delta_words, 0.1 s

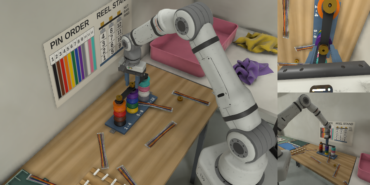R -17 946 1123, 0 100 0, -93 0 36, 34. Base. Camera 1896, 1 66 75, 100 -1 0

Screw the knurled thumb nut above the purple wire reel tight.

R right 0 ccw 11 B500500500
